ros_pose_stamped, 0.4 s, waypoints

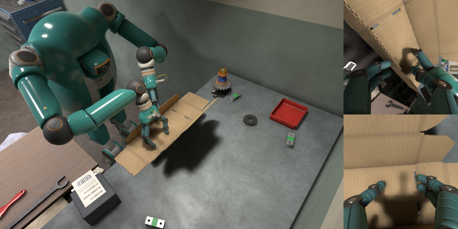R 516 -142 872, 37 -16 -92, -26 -96 6, 68, tips 0 -43 145, 12 42 147, -12 43 147. L 452 -43 924, 35 -44 -82, 52 -64 57, 40, tips 0 29 146, 12 -29 146, -12 -28 147. Base. Camera 896 -593 1614, -38 57 -72, 88 46 -10
right_pose: {position: {x: 0.5156, y: -0.1416, z: 0.8719}, orientation: {x: 0.971, y: -0.124, z: 0.196, w: 0.055}}
right_gripper: {position: 0.0680}
right_thumb: {thumb_x: 0.0000, thumb_y: -0.0426, thumb_z: 0.1452}
right_index: {index_x: 0.0115, index_y: 0.0424, index_z: 0.1465}
right_middle: {middle_x: -0.0115, middle_y: 0.0426, middle_z: 0.1466}
left_pose: {position: {x: 0.4519, y: -0.0428, z: 0.9239}, orientation: {x: 0.900, y: 0.319, z: 0.097, w: 0.281}}
left_gripper: {position: 0.0403}
left_thumb: {thumb_x: 0.0000, thumb_y: 0.0291, thumb_z: 0.1455}
left_index: {index_x: 0.0115, index_y: -0.0287, index_z: 0.1459}
left_middle: {middle_x: -0.0115, middle_y: -0.0278, middle_z: 0.1466}
base: {forward: 0.0000, left: 0.0000, turn_left: 0.000}

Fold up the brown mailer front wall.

right_pose: {position: {x: 0.5104, y: -0.1446, z: 0.8611}, orientation: {x: 0.973, y: -0.117, z: 0.184, w: 0.068}}
right_gripper: {position: 0.0761}
right_thumb: {thumb_x: 0.0000, thumb_y: -0.0497, thumb_z: 0.1472}
right_index: {index_x: 0.0115, index_y: 0.0426, index_z: 0.1465}
right_middle: {middle_x: -0.0115, middle_y: 0.0438, middle_z: 0.1466}
left_pose: {position: {x: 0.4270, y: -0.0364, z: 0.9219}, orientation: {x: 0.900, y: 0.270, z: 0.095, w: 0.330}}
left_gripper: {position: 0.0417}
left_thumb: {thumb_x: 0.0000, thumb_y: 0.0286, thumb_z: 0.1455}
left_index: {index_x: 0.0115, index_y: -0.0299, index_z: 0.1470}
left_middle: {middle_x: -0.0115, middle_y: -0.0275, middle_z: 0.1465}
base: {forward: 0.0001, left: 0.0000, turn_left: 0.000}
